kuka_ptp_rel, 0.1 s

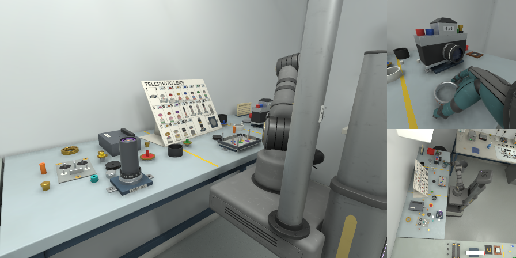R joints 59 36 -27 102 90 61 -65, 299 -430 13, 61 36 -70, 50 -86 0, 49, tips 13 -2 105, 13 81 106, 5 37 63. Torso joints 462. Base. Camera -226 589 314, 74 -62 -27, -64 -77 2

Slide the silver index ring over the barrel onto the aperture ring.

GRIP(44.3)
SET_thumb({thumb_x -0.5, thumb_y 3.6, thumb_z 0.0})
SET_index({index_x -0.1, index_y -3.9, index_z 0.0})
